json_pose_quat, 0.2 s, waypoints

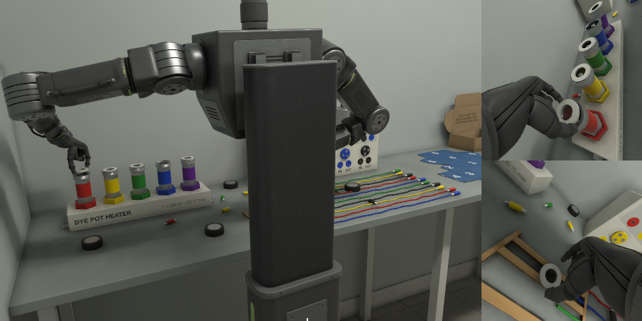R 261 -161 37, 0 0 -100, 100 -4 0, 35, tips 12 7 105, 12 72 105, 5 36 62, -8 34 55, -17 33 50. L 500 411 188, 0 1 -100, -67 74 0, 27, tips 14 -12 105, 13 -65 105, 5 -38 53, -9 -35 47, -18 -35 43. Base. Camera -825 452 528, 88 -40 -27, -43 -90 -4
{"right": {"position": [0.261, -0.161, 0.037], "rotation": [0.002, 0.722, 0.692, 0.000], "gripper": 0.035, "thumb": [0.012, 0.007, 0.105], "index": [0.012, 0.072, 0.105], "middle": [0.005, 0.036, 0.062], "ring": [-0.008, 0.034, 0.055], "little": [-0.017, 0.033, 0.050]}, "left": {"position": [0.500, 0.411, 0.188], "rotation": [0.001, -0.361, 0.932, 0.003], "gripper": 0.027, "thumb": [0.014, -0.012, 0.105], "index": [0.013, -0.065, 0.105], "middle": [0.005, -0.038, 0.053], "ring": [-0.009, -0.035, 0.047], "little": [-0.018, -0.035, 0.043]}, "base": [0.000, 0.000, 0.000]}

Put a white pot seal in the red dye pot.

{"right": {"position": [0.262, -0.162, 0.025], "rotation": [-0.002, 0.725, 0.689, -0.002], "middle": [0.005, 0.036, 0.061]}, "left": {"position": [0.502, 0.410, 0.183], "gripper": 0.011, "thumb": [0.014, -0.025, 0.103], "index": [0.014, -0.052, 0.103]}}
